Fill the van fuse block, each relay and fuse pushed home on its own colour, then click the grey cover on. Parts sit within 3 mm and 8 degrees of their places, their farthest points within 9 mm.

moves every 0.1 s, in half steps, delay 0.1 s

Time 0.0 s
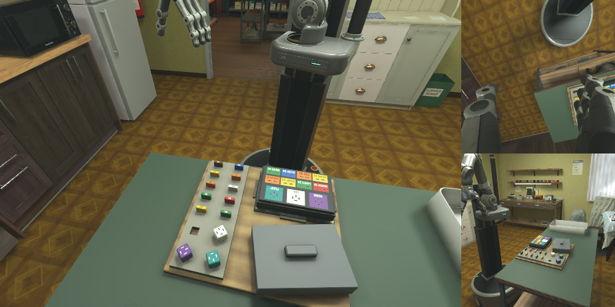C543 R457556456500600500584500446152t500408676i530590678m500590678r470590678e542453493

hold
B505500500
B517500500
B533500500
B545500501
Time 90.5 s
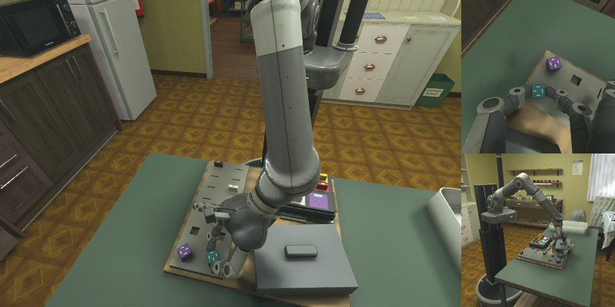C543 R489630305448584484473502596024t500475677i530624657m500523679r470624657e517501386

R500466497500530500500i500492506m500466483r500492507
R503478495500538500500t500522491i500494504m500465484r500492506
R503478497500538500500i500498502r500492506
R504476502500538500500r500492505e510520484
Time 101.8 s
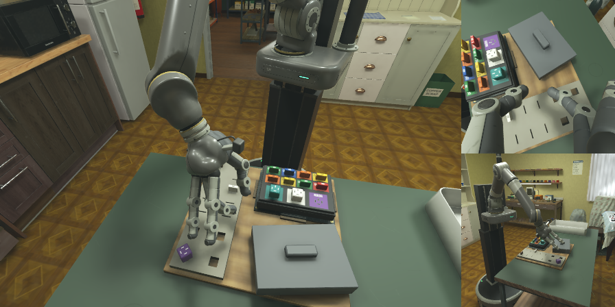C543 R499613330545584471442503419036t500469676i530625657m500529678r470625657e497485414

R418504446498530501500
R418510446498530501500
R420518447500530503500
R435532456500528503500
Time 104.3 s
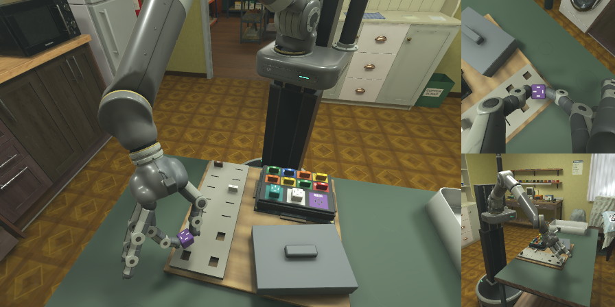C543 R474615311532585458419501441022t500477675i530617663m500522677r470617663e493497406

R592482533502476499500i500492505r500492505
R595494533502476499500i500492505r500492505
R593498534500476497500i500492505r500492505
R593498534499476498500i500492505r500492505
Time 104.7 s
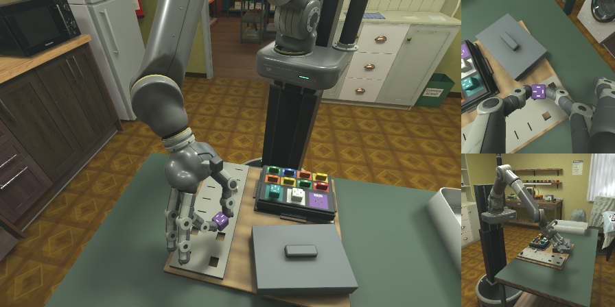C543 R494611319539585465431502428021t500477675i530608669m500522677r470608669e498487410

R595498536500478500500i500492505r500492505
R596498534502478499500i500491504r500491504
R595498533502476499500
R593500534502476499500i500495502r500495502
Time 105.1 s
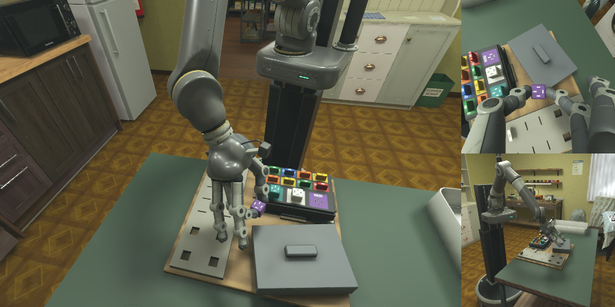C543 R515611327545585472444502417021t500477675i530598675m500522677r470598675e503481412

R593500534502478499500
R595498533500478500500
R595498533500478500500
R592498533502478499500
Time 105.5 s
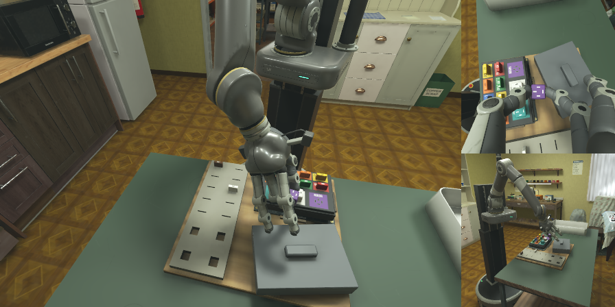C543 R534611334548585479457502410021t500477675i530595676m500522677r470595676e509477412

R584504532502480499500
R573512528500482500500
R549524519500488500500
R528534508
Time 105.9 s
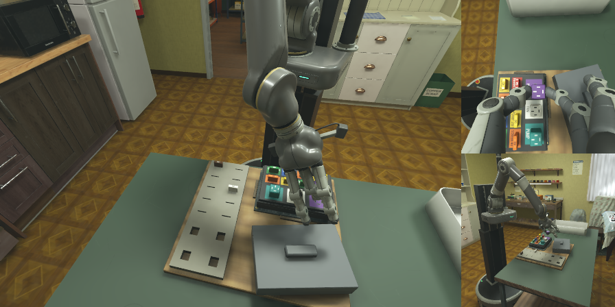C543 R554613341551585487473502404021t500477675i530595676m500522677r470595676e514475411

R511534504
R504526502
R501514502
R498506501
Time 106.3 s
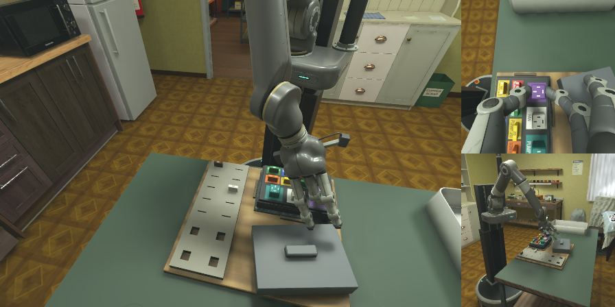C543 R557619342551585488474502404021t500477675i530595676m500522677r470595676e512479407

hold
hold
hold
Ri500508496r500508496
Ri500513493r500513493
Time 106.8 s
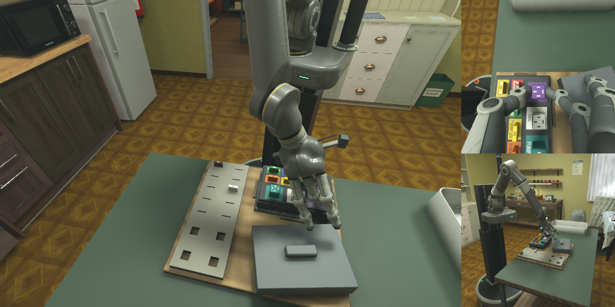C543 R556620342551585488473502404021t500477675i530595676m500522677r470595676e511480406

Ri500513493r500513493
Ri500513492r500513492
Ri500513491r500513492
Ri500512491r500512491
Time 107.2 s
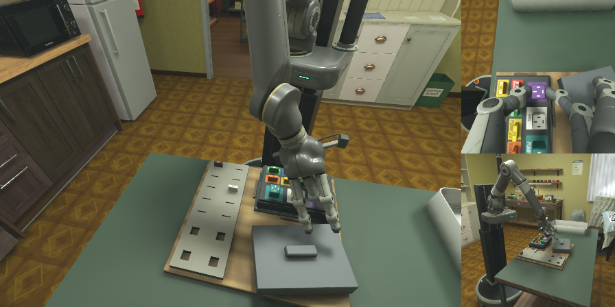C543 R556620342551585488473502404021t500477675i530610668m500522677r470610668e512480406

Ri500510492r500511491
Ri500507495r500510492
hold
hold
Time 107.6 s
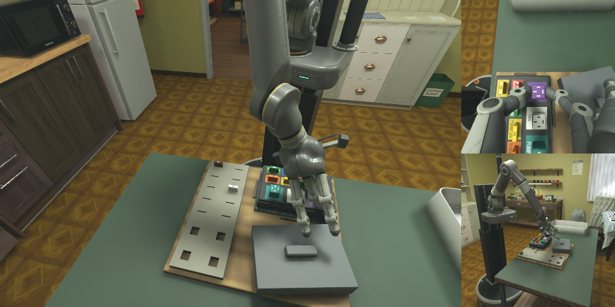C543 R556620342551585488473502404021t500477675i530622659m500522677r470625657e512480406

R500502497
R499506496
R499510498
R500514500
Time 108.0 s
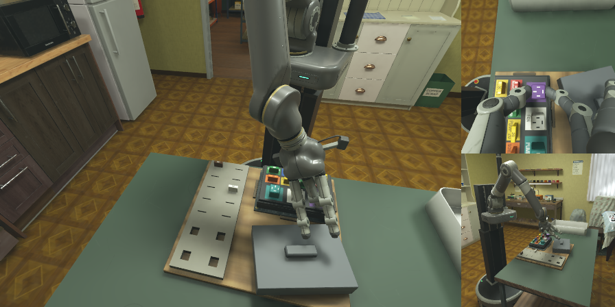C543 R556621341551585488474502404021t500477675i530623658m500522677r470626656e511481406

R500516500
R500514500
R499510498
hold
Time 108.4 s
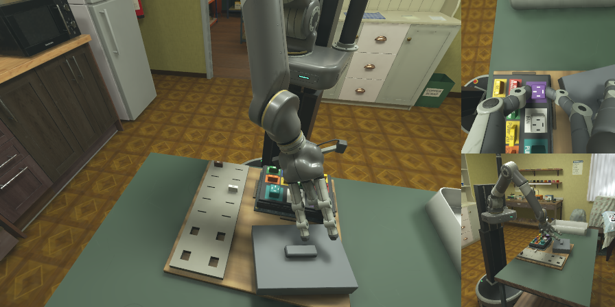C543 R556623342551585488474502404021t500477675i530623658m500522677r470626656e510483404

hold
R500512500
R500520500
R499526498
